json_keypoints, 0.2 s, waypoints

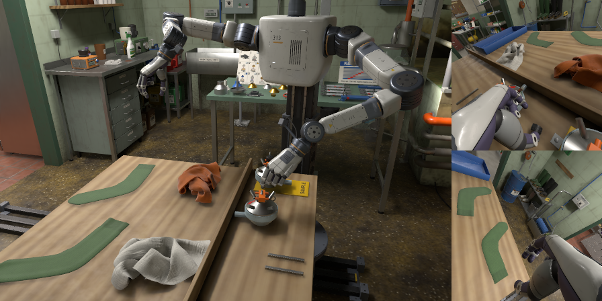R 522 -386 328, 0 0 -100, 82 -57 0, 43, tips 15 18 125, 23 76 125, 7 76 125, -10 40 66, -22 40 59. L 544 117 84, -9 -36 -93, -97 24 0, 32, tips 15 -15 124, 15 -79 125, 6 -44 74, -10 -40 66, -22 -39 59. Base. Camera 1494 517 662, -78 -47 -41, -51 86 -2
{"right": {"points": [522.3, -385.9, 447.6, 496.5, -368.6, 327.5, 548.2, -404.3, 327.7], "thumb": [15.3, 17.9, 124.6], "index": [23.5, 75.9, 125.5], "middle": [6.7, 75.6, 125.0], "ring": [-10.0, 40.3, 66.1], "little": [-21.7, 39.5, 59.3]}, "left": {"points": [554.9, 160.7, 195.6, 518.9, 123.7, 84.3, 568.9, 111.1, 84.2], "thumb": [14.6, -14.8, 124.1], "index": [14.8, -79.0, 125.3], "middle": [5.9, -43.8, 74.1], "ring": [-10.0, -40.0, 65.8], "little": [-21.7, -39.3, 59.2]}, "base": [0.0, 0.0, 0.000]}

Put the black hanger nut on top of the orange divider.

{"right": {"points": [522.2, -385.7, 447.7, 496.5, -368.6, 327.5, 548.0, -404.1, 327.8], "thumb": [15.3, 17.7, 124.6], "index": [23.4, 75.8, 125.4], "middle": [6.6, 76.2, 125.0], "ring": [-10.1, 40.3, 66.3], "little": [-21.5, 39.3, 58.8]}, "left": {"points": [539.6, 181.2, 182.0, 516.3, 116.2, 80.6, 567.8, 117.9, 80.7], "thumb": [14.7, -14.9, 124.2], "middle": [5.7, -43.9, 73.5], "ring": [-10.0, -40.2, 65.1], "little": [-21.5, -39.3, 59.2]}}
